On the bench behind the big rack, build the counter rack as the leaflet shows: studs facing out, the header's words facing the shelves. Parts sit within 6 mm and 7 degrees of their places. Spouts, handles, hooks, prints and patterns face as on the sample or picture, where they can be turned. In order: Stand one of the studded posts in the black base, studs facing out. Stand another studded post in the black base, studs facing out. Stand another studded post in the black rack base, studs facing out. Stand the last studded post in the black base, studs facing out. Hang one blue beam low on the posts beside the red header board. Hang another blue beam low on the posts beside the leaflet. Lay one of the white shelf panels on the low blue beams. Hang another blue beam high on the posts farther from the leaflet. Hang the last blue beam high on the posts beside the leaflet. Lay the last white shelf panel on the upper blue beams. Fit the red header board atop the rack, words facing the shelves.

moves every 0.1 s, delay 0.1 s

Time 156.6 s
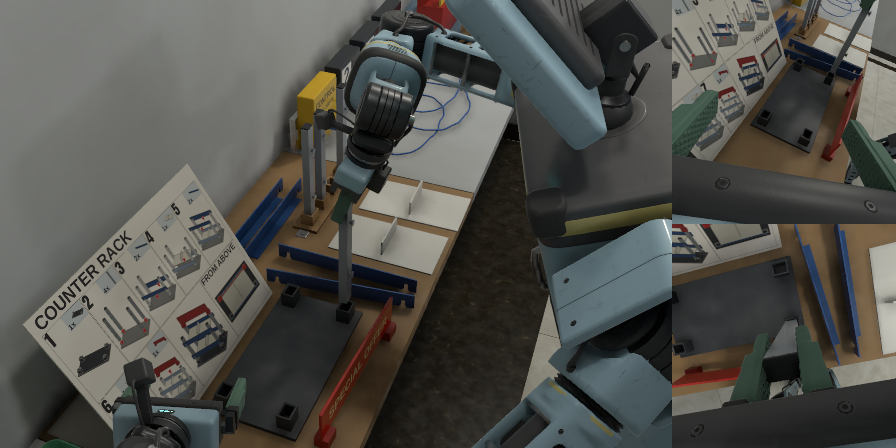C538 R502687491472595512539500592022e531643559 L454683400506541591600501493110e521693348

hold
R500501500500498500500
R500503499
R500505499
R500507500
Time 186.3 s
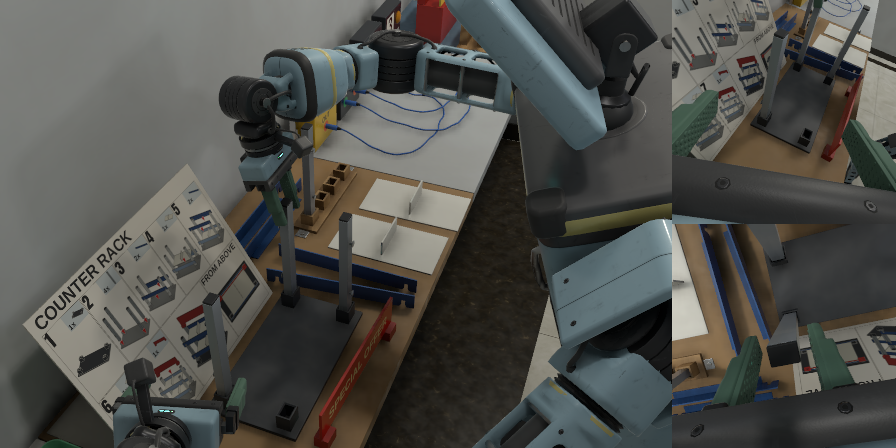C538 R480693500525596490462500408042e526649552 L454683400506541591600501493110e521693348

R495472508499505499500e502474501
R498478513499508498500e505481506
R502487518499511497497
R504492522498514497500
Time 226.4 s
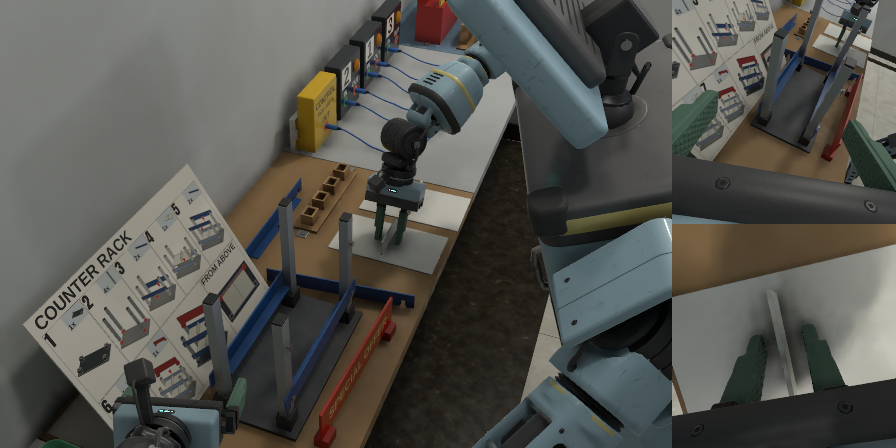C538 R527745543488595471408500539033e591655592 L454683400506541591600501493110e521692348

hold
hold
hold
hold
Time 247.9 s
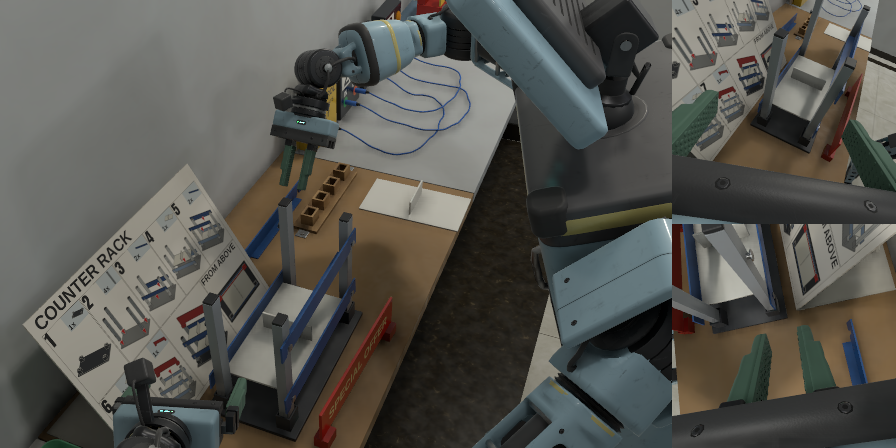C538 R480700526478580444408501538025e563649585 L454683400506541591600501493110e521692348

R488535534497500502500
R488535534
R488535535
R488535535e485513490
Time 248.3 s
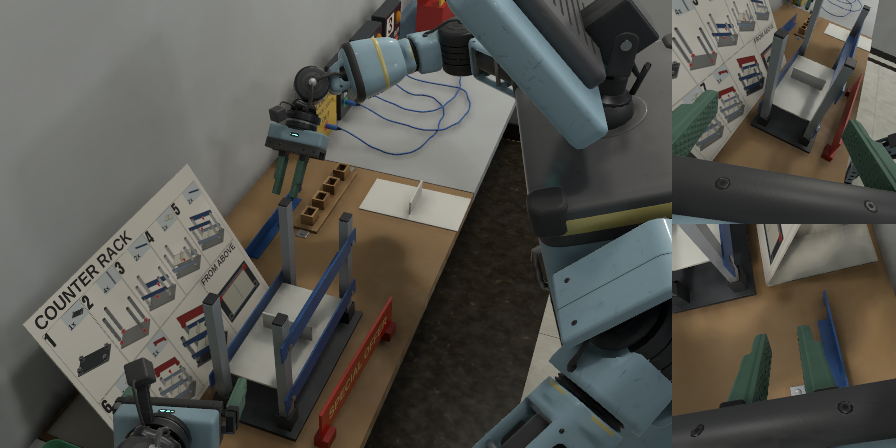C538 R475715541476576440407500538025e562657584 L454683400506541591600501493110e521692348

R488535533
R489531530
R492527525
R494518518
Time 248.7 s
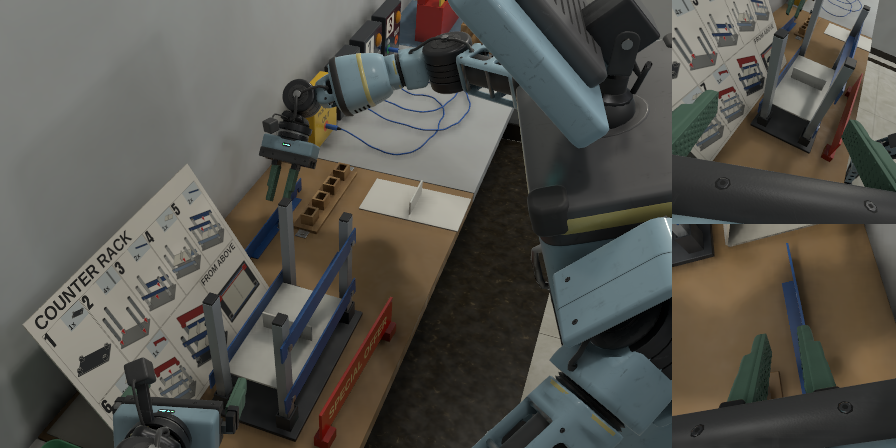C538 R470730556476576440407500538025e555664579 L454683400506541591600501493110e521692348

R496511511
R498505506
hold
hold
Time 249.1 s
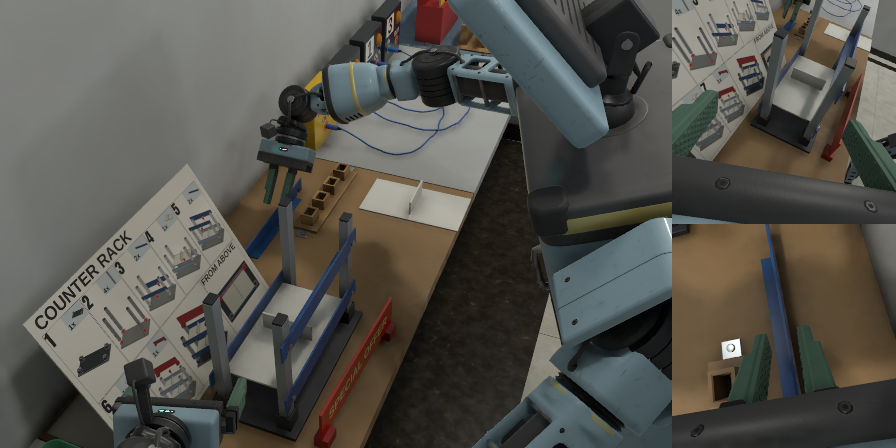C538 R468736561476576440407500538025e551668575 L454683400506541591600501493110e521692348

hold
R499502499
R498506498
R498511496
R497514494
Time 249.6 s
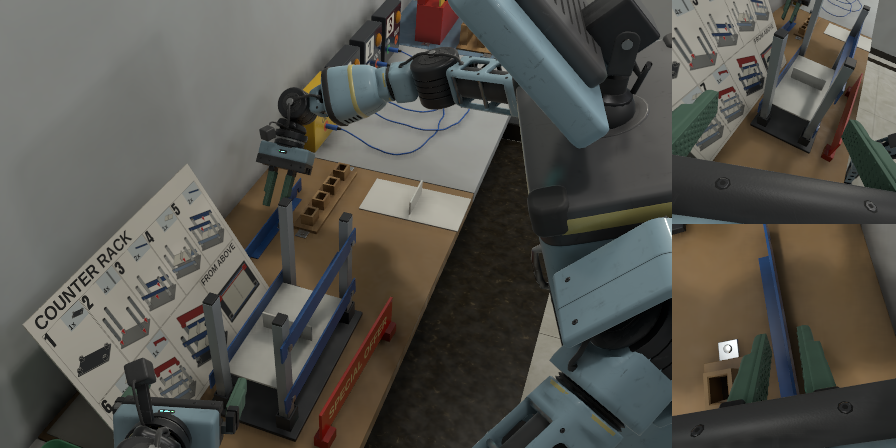C538 R467737561475576440407500538025e550668574 L454683400506541591600501493110e521692348

R497516493
R497515493
R498511495
R499507497
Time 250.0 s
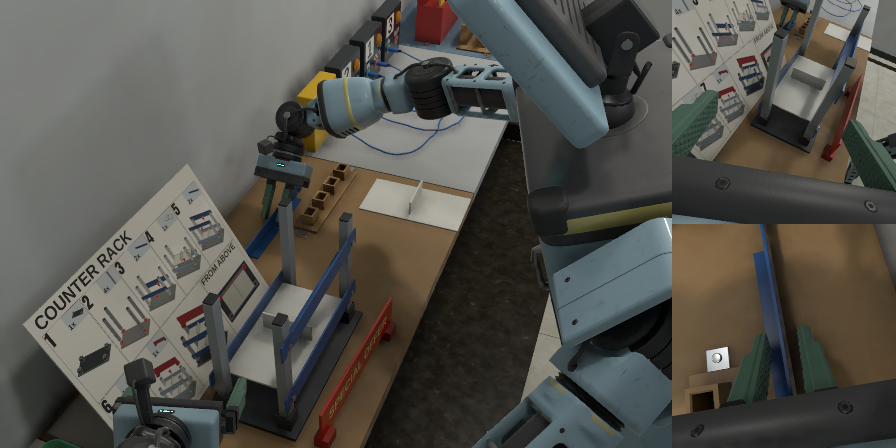C538 R466744558476576440407500538025e548672571 L454683400506541591600501493110e521692348

R499503499
hold
R500500500
R500500500500500500475
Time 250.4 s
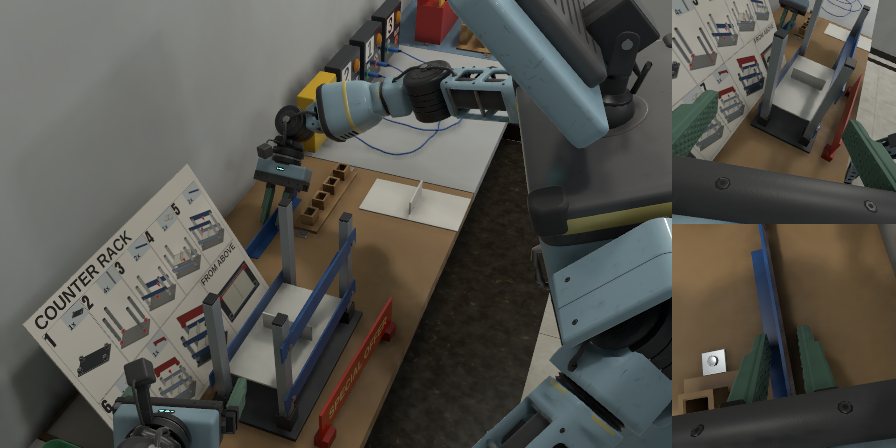C538 R466745558475576440407500538025e547673570 L454683400506541591600501493110e521692348

hold
hold
hold
hold
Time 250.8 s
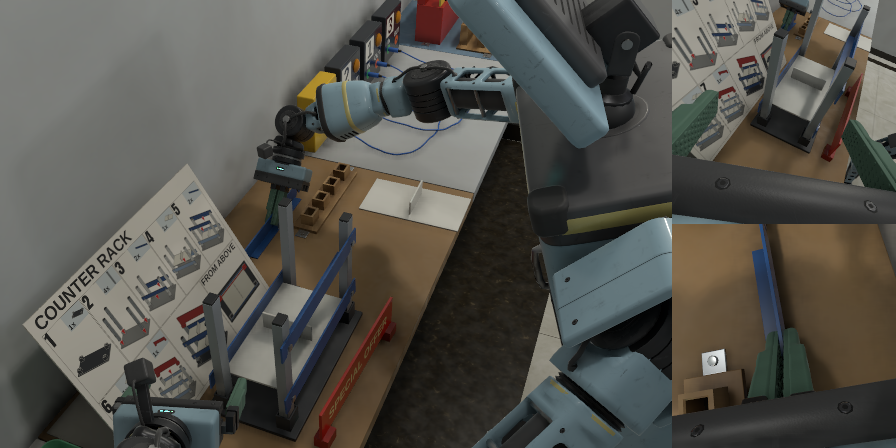C538 R466745558475576440408500538003e547673570 L454683400506541591600501493110e521692348

hold
R500497500
R500492500
R500484499
R501477498
R502467496
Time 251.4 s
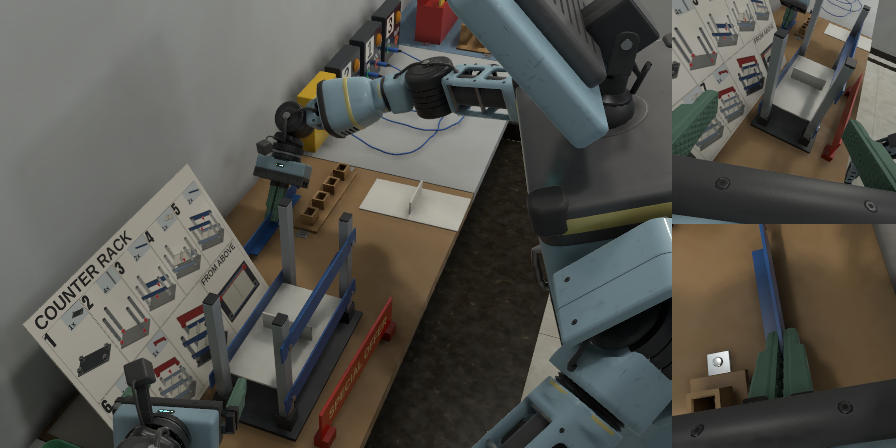C538 R466742557475576440407500538003e548671572 L454683400506541591600501493110e521692348

R503458493
R504453491
R504451488
R503451483e509475511
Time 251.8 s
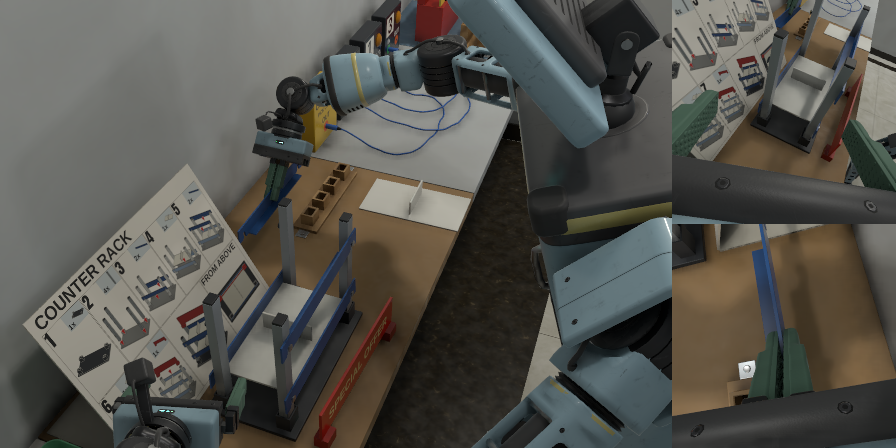C538 R467725555475577441408500538003e554662578 L454683400506541591600501493110e521692348

R501454478
R498462471
R496469464
R493478457
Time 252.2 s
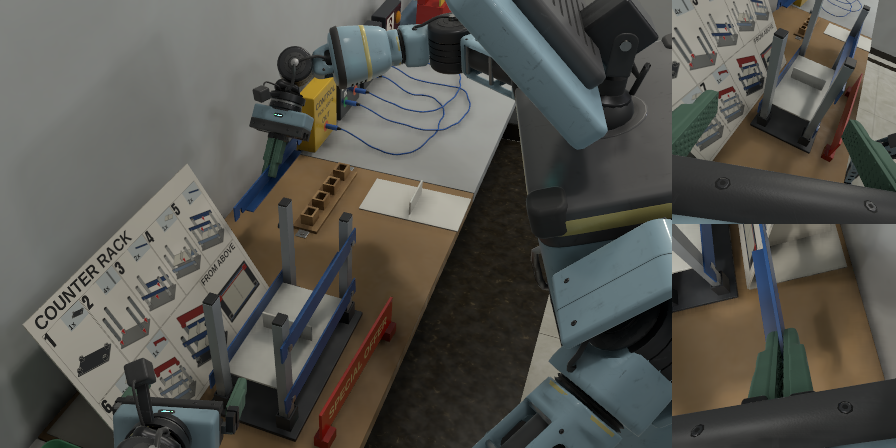C538 R467705545475577441408500538003e557653582 L454683400506541591600501493110e521692348

R491485452
R490488450
R491489449e482492487
R493489448e480490485
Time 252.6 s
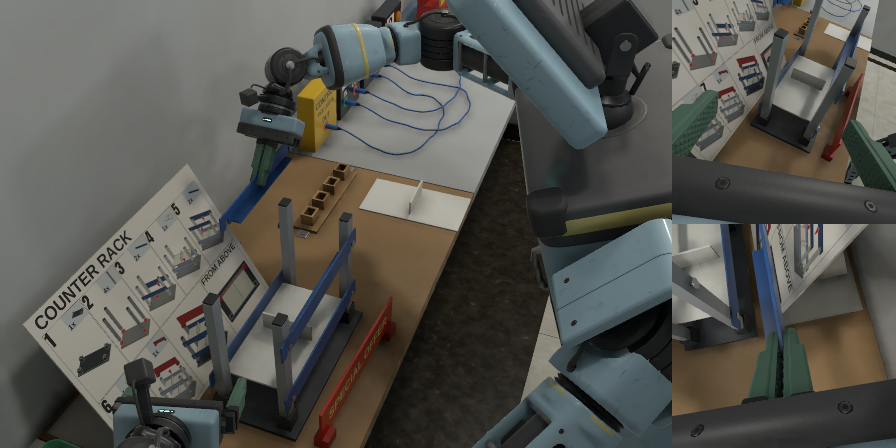C538 R464698525476577441407500538003e551650578 L454683400506541591600501493110e521692348

R495488448e480491484
R496489449e479492482
R495490449e479492480
R495492449e479493478
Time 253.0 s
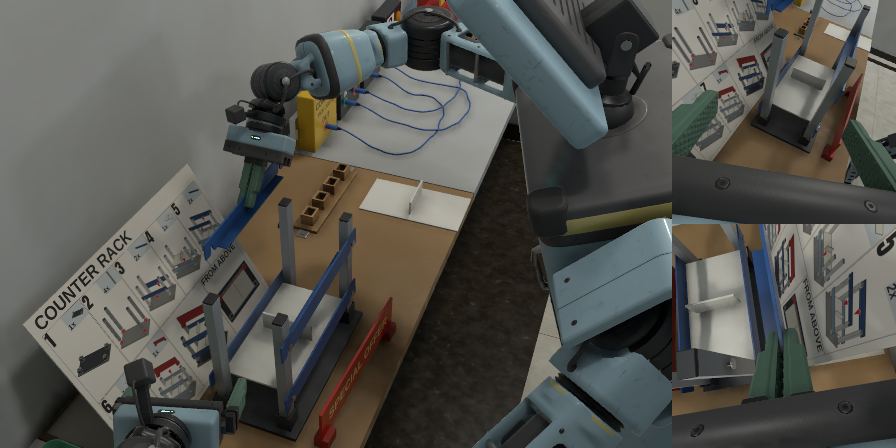C538 R461693502476577441407500538003e542646571 L454683400506541591600501493110e521692348

R496496449e478495476
R496500456e481497477
R497504463e484499479
R498504474e489500485
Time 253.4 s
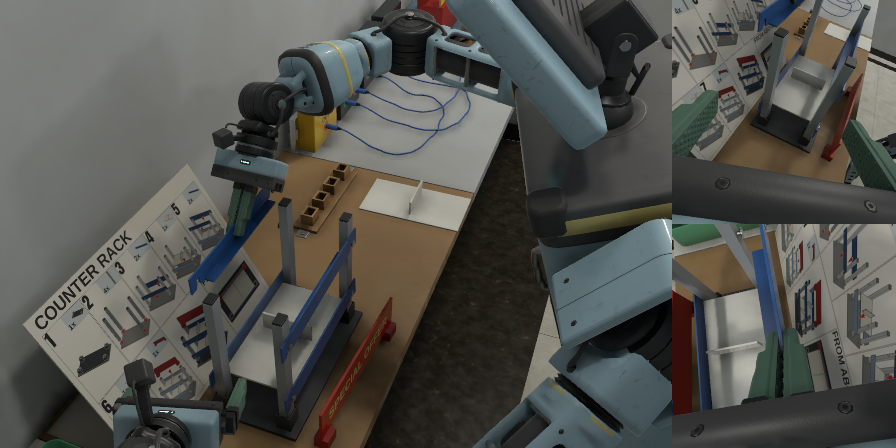C538 R459691480476577441407500538003e532644561 L454683400506541591600501493110e521693348

R500506485e494501491
R500502494
hold
R500501500
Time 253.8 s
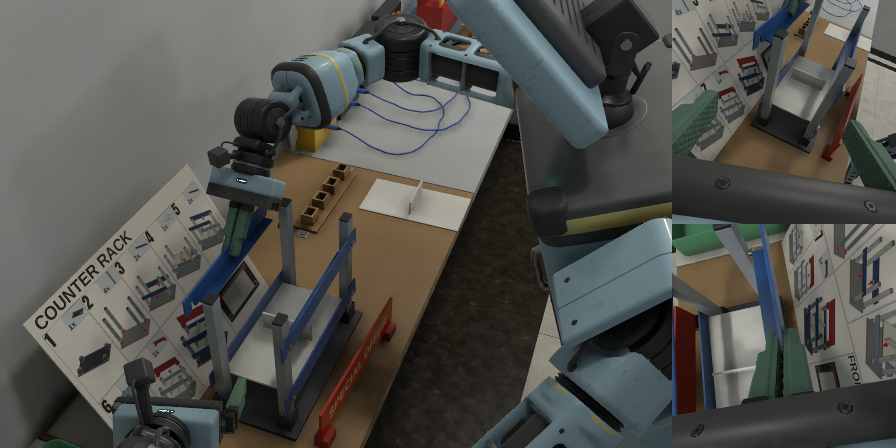C538 R458693472476577441407500538003e529644556 L454683400506541591600501493110e521692348

hold
R500499500
R502500500499500499500
R504500499
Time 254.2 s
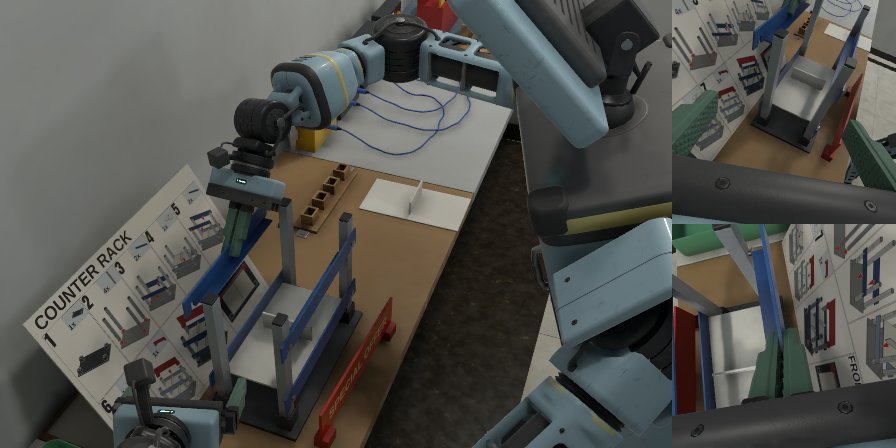C538 R458693472476577440407500538003e529644556 L454683400506541591600501493110e521692348

R508500497
R511500495
R511502495
R510504496
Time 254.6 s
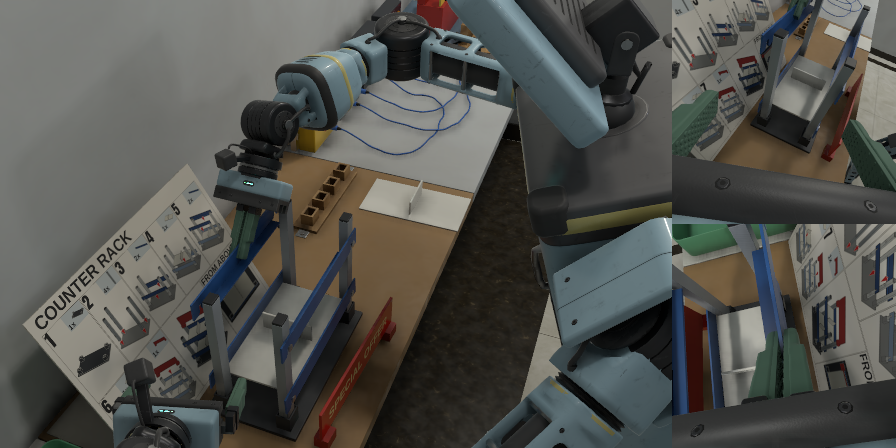C538 R462693471476576440408501538003e529644557 L454683400506541591600501493110e521692348

R507507497
R503508499
R501510499
R500510500
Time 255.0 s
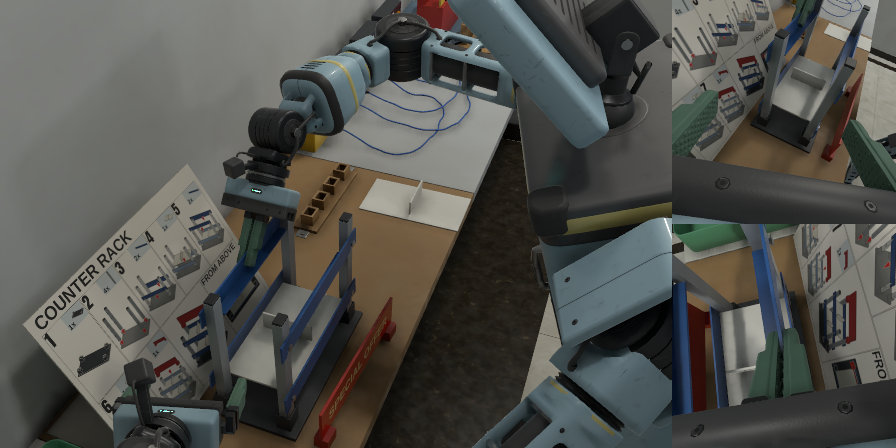C538 R464697470476576440408501538003e530645558 L454683400506541591600501493110e521692348

R500510500
R500509500
R499507500
R499504500
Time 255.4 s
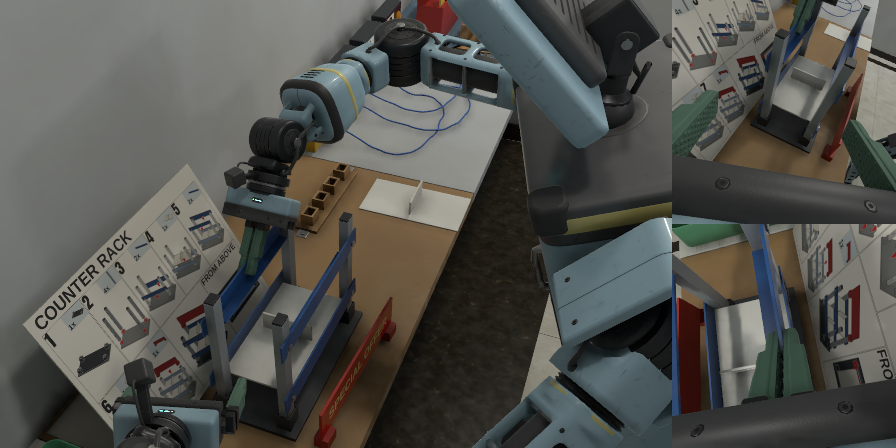C538 R464701470477576440408502538003e530647557 L454683400506541591600501493110e521692348

hold
hold
R500502500500500500522
hold
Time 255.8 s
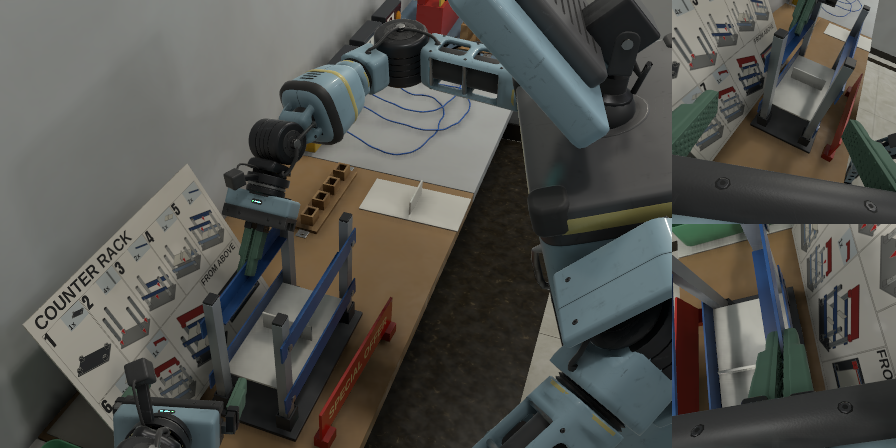C538 R464701470476577440408501538003e530647557 L454683400506541591600501493110e521692348

hold
hold
hold
hold
R501495502
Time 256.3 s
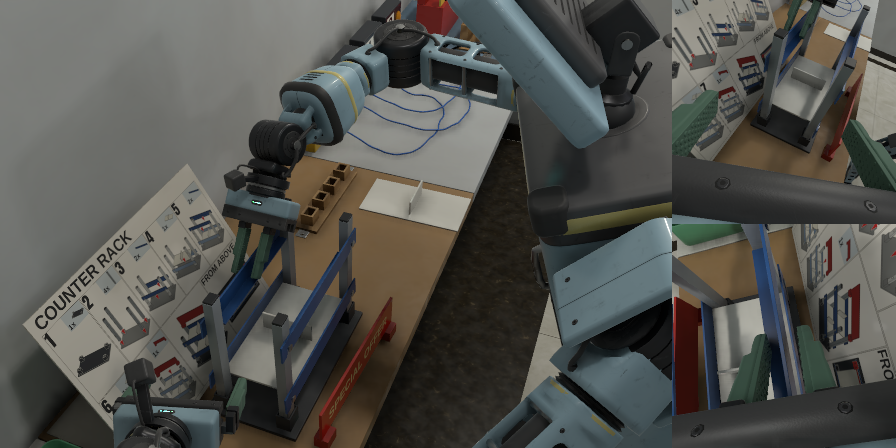C538 R464702470476577440408501538025e530647557 L454683400506541591600501493110e521692348

R502489505
R503481508
R506476512
R511472518501500500500
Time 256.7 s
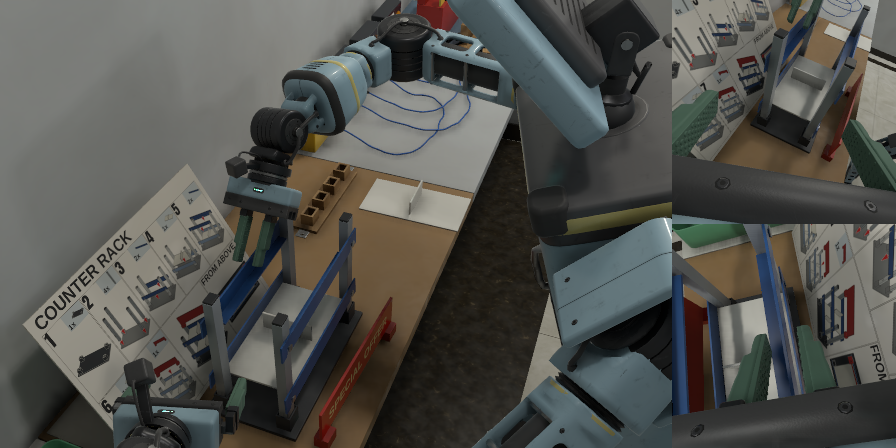C538 R465696472476576440408501538025e531645559 L454683400506541591600501493110e521692348

R516470525501500500503e519483522
R521472531501500500500e525483526
R526476535502500499500
R529481538
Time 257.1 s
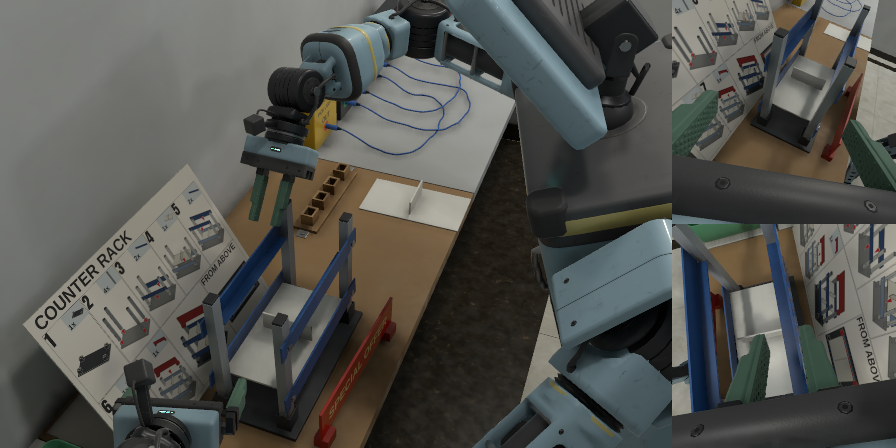C538 R473683484476577442408500538028e539639568 L454683400506541591600501493110e521693348

R531489541502499499503
R531498542502499499500
R531505542502500499500
R530513541502500498500
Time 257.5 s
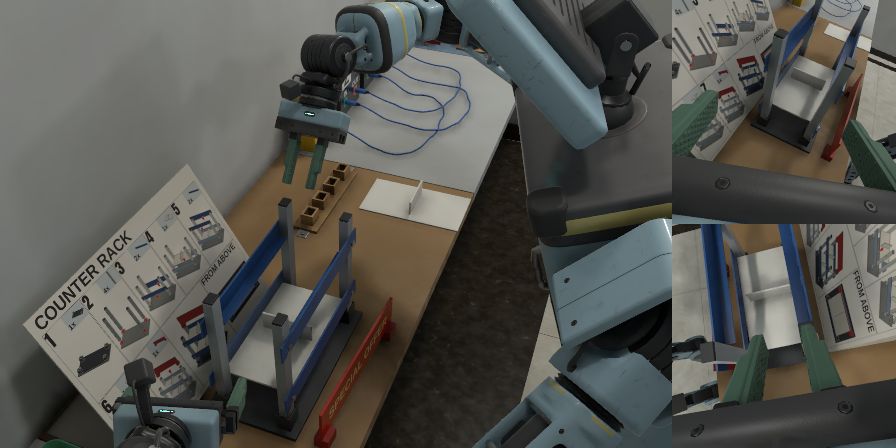C538 R487680502477579444408500538031e556638581 L454683400506541591600501493110e521692348

R529518539
R529524538502500499500e542509516
R529527538502500499503e542508513
R528528538502499499500
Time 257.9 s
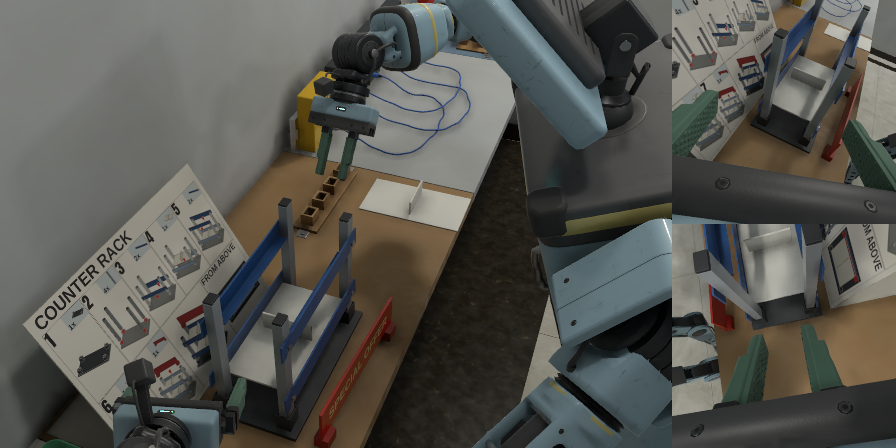C538 R500688519478581446408500538031e574642589 L454683400506541591600501493110e521692348

R527529538502500499500
R528529537502500499500
R528528537502500499500
R528528538502500499500
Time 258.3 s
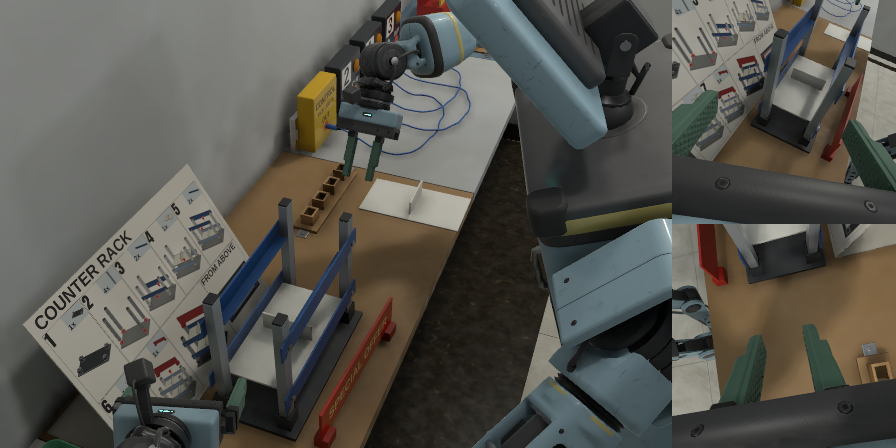C538 R512701535479582447407500538034e592647593 L454683400506541591600501493110e521692348

R527528537502500499500
R527528538502500499500
R528528537
R528529538502500499500
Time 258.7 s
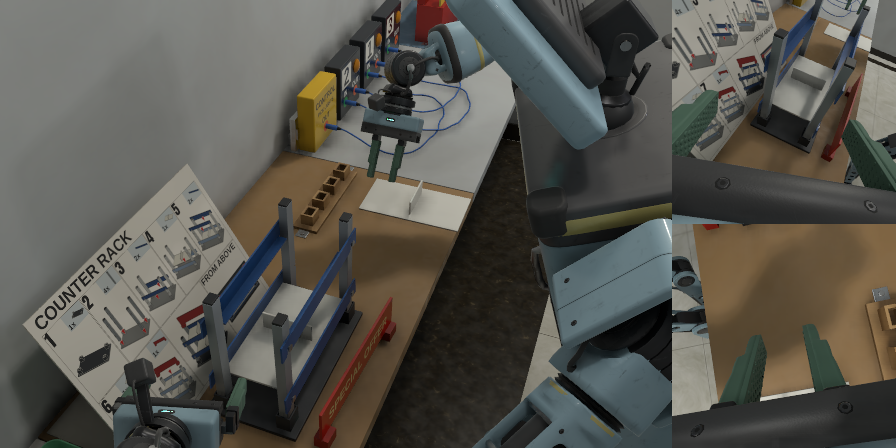C538 R525713552479584449408500538034e608648592 L454683400506541591600501493110e521692348

R528528537
R527528537502500500500e519503497
R527528537502500499500
R524525533502500499500
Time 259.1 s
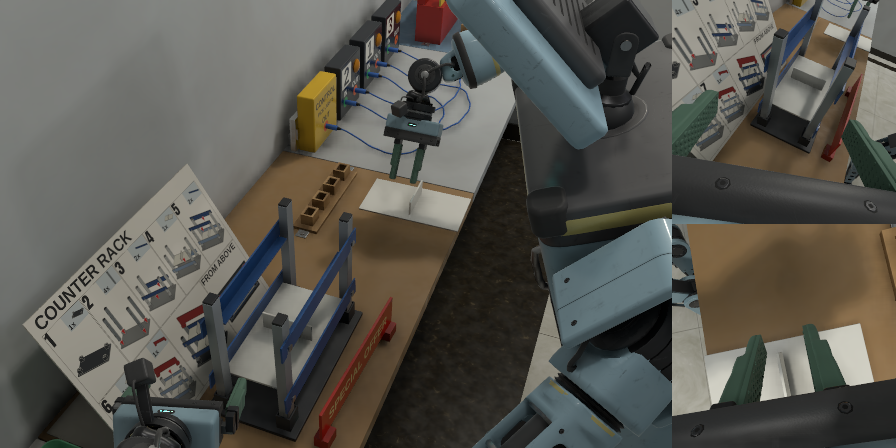C538 R537725568480585451408500538034e618649590 L454683400506541591600501493110e521692348

R521521528502500499500
R515515520
R509509512501500500500
R504504506
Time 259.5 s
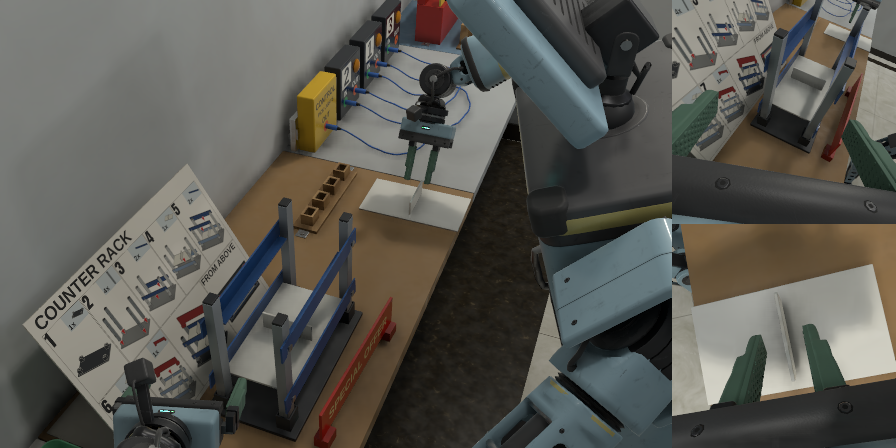C538 R545733578480586453408500538034e621649589 L454683400506541591600501493110e521692348

hold
hold
hold
R499503498500499499500
R498506496
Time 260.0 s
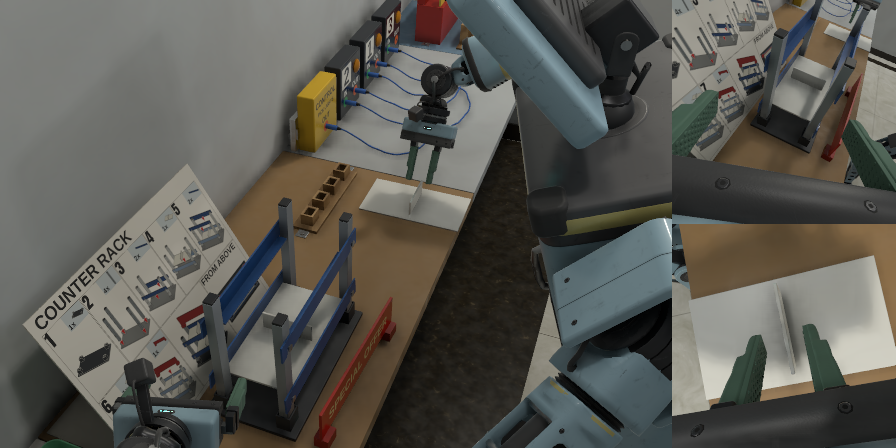C538 R546734579480586453408500538034e621649589 L454683400506541591600501493110e521692348

R497511495
R497516494
R498518493
R497517493
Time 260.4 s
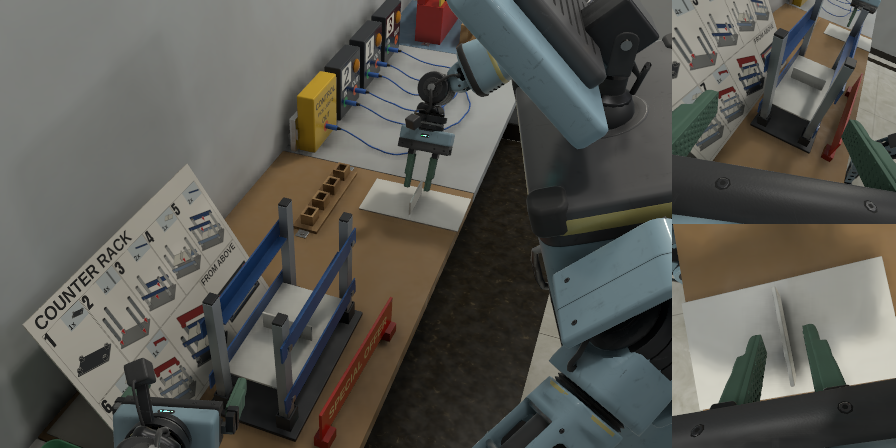C538 R545739577482586453407501537034e617649590 L454683400506541591600501493110e521692348

R498514495
R499509498
R500504499
hold
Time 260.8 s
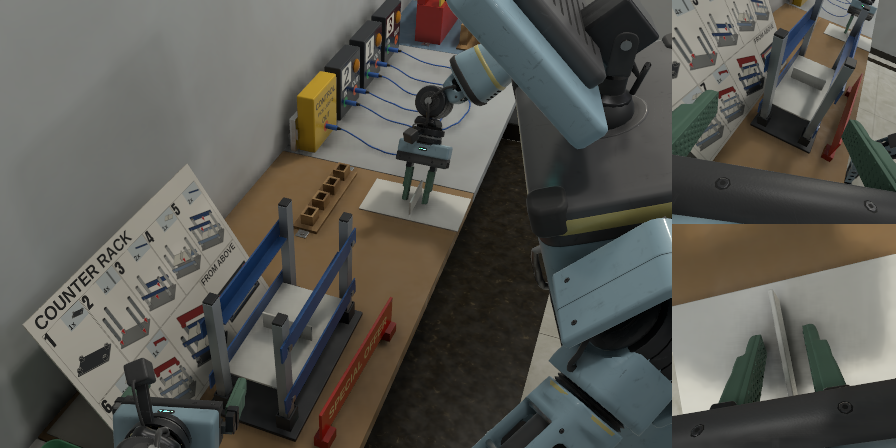C538 R544745575482586453407501537034e613650591 L454683400506541591600501493110e521692348

hold
R500500500500500500466
hold
hold
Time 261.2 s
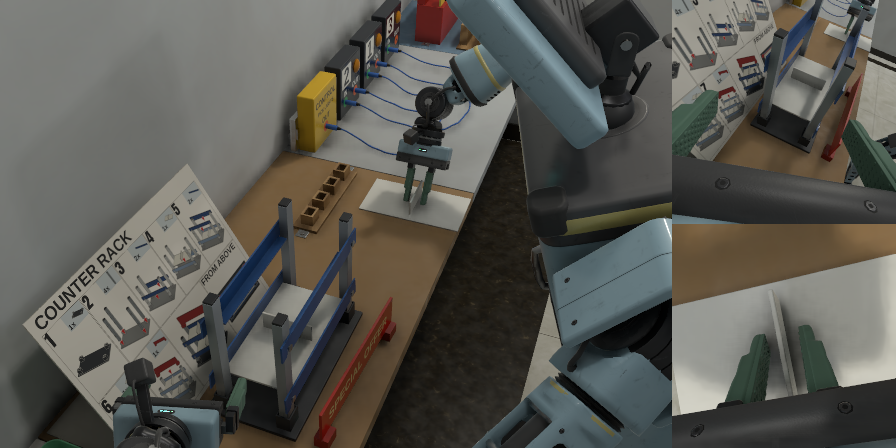C538 R544745575482586453407501537020e613650591 L454683400506541591600501493110e521692348

hold
hold
hold
R500496500
R499492500
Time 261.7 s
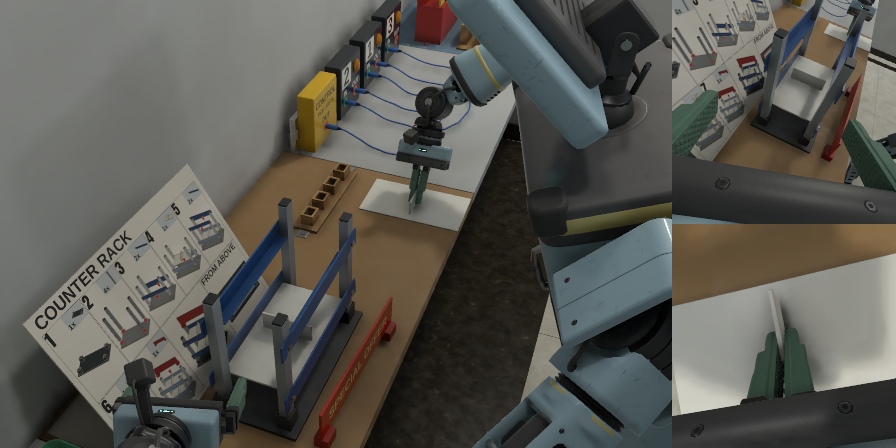C538 R544745575482586453407501538004e613650591 L454683400506541591600501493110e521692348

R498486497500501500500
R496480492500503500500
R492472486500506500500e515500497
R487467480500508500500e515500496
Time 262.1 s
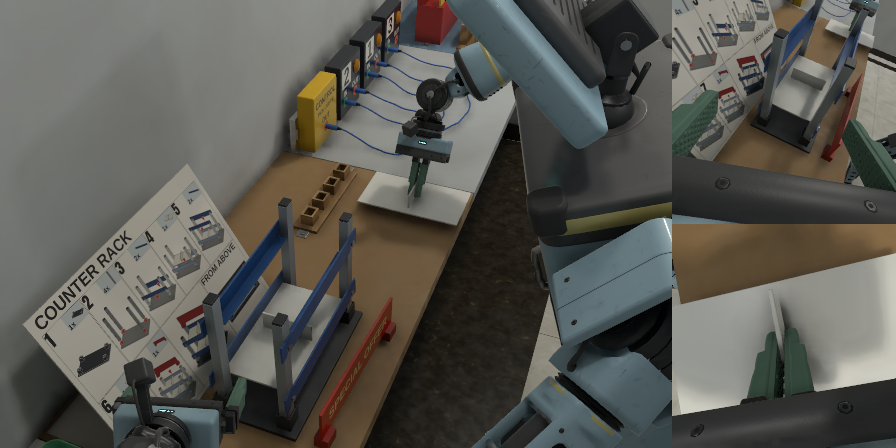C538 R542738573480586454409501541004e617649591 L454683400506541591600501493110e521692348

R484465474500510500500
R482464470500511500500
R481463469499512500500
R481464469499513500500
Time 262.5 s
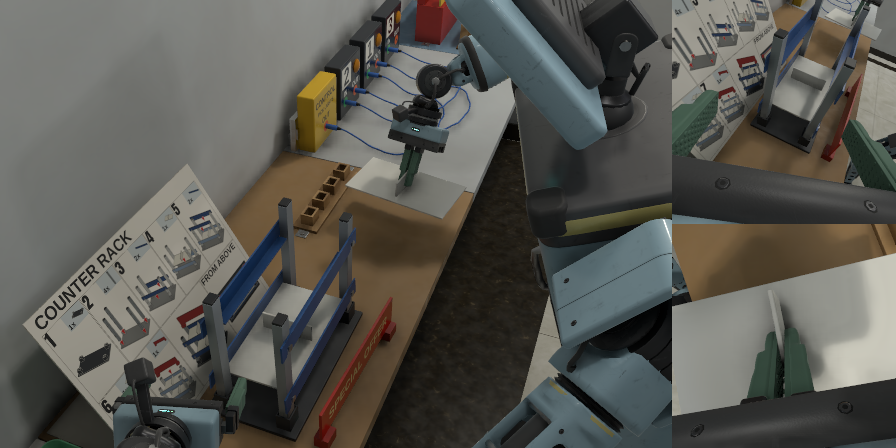C538 R535722561474587458416501554004e621648589 L454683400506541591600501493110e521693348

R481463469499513500500
R481463469500513500500
R481464469500513500500
R481464469499513500500
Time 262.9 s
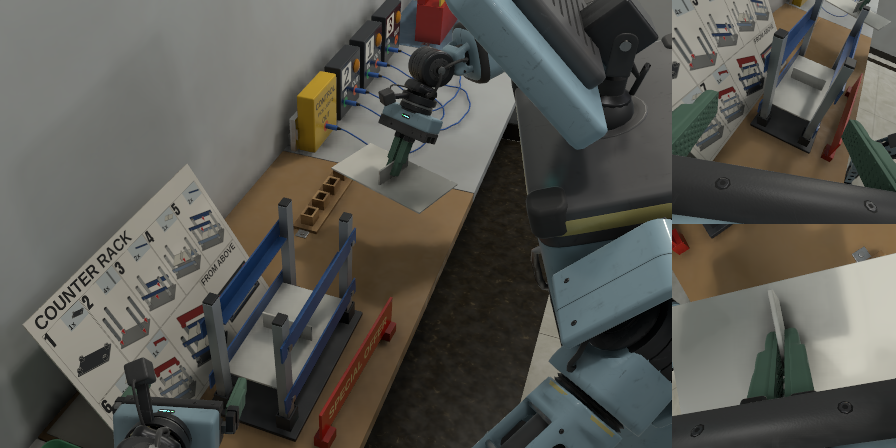C538 R527706548466587464428501570004e619647590 L454683400506541591600501493110e521692348

R482464469499512500500
R482463469500512500500
R481464468500513500500
R480466468499514500500
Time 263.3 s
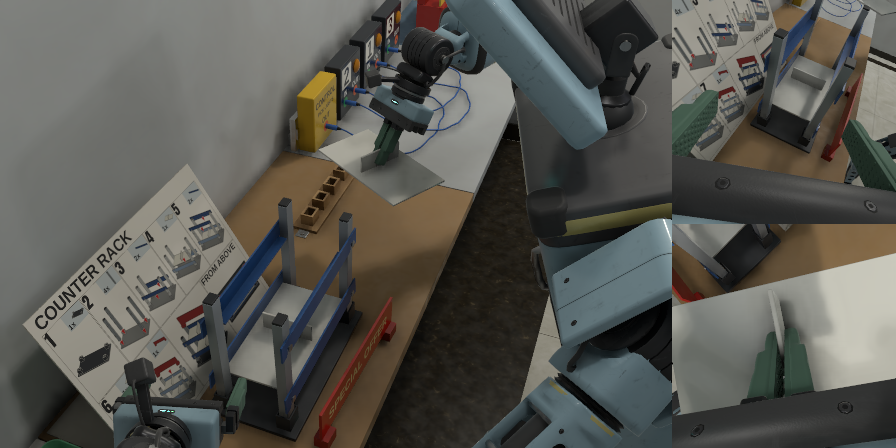C538 R519690534460587472442500582004e607646592 L454683400506541591600501493110e521693348

R479471466499514500500e449488499
R478477464500515500500e441484493
R477484462500516500500e436484486
R476492459500517500500e433486480
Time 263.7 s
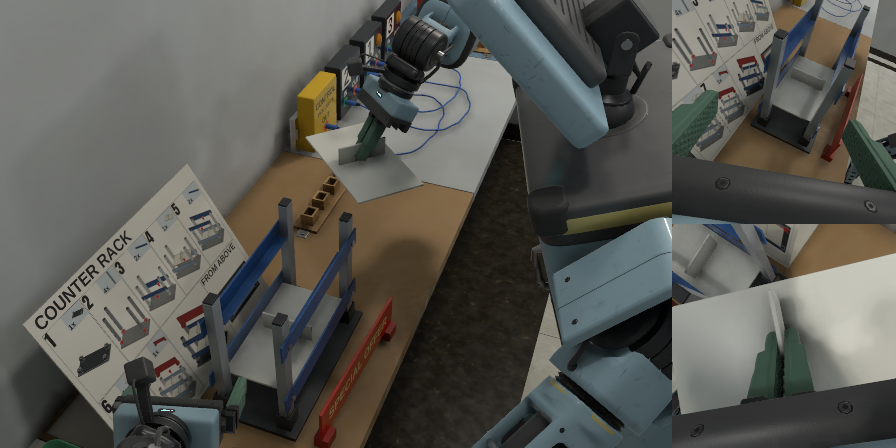C538 R509679519455587481462500592004e583642591 L454683400506541591600501493110e521692348

R475495458500518500500e432484471
R475497457499518500500e435484463
R475498456499518500500e439485457
R476499457500518500500
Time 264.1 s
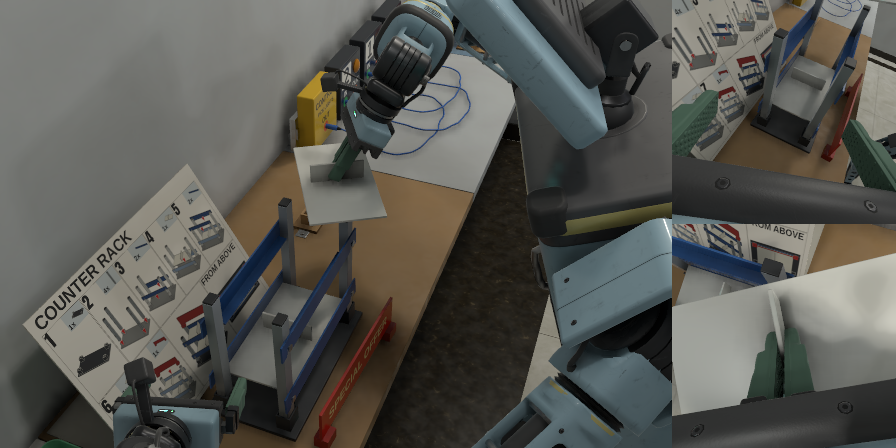C538 R498677501452587494488500599004e553635579 L454683400506541591600501493110e521692348

R476500457500518500500
R476500457500517500500
R476501457500517500500
R477501459500517501500
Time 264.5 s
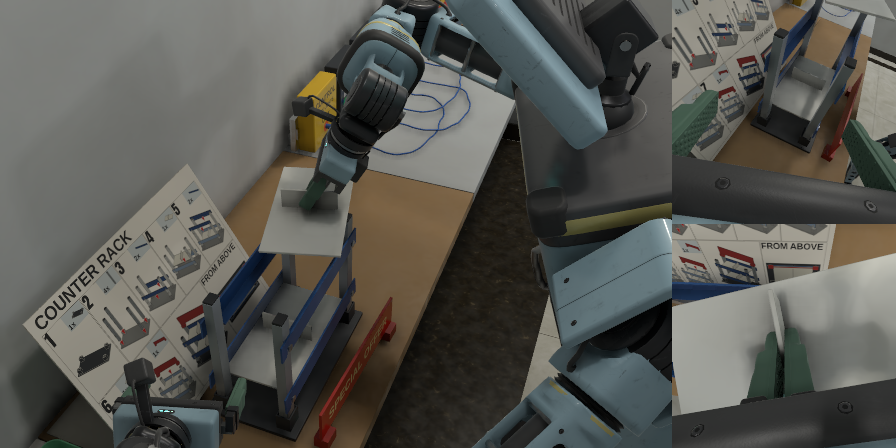C538 R487677483452588508515499599004e531631556 L454683400506541591600501493110e521692348

R481503464500515501500e478496450
R485505471500511500500
R490505482499507500500
R494504490499504501500
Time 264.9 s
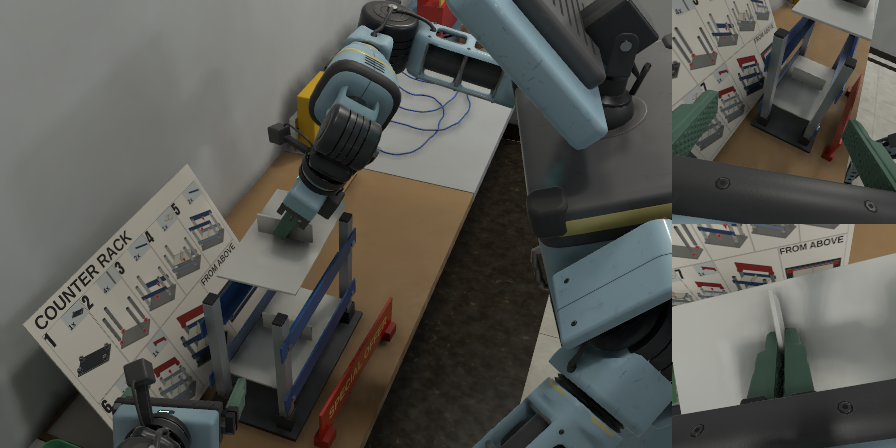C538 R478679468455587518535499594004e520629535 L454683399506541591600501493110e521692348

R498502496500502501500
hold
R500500500
hold
hold
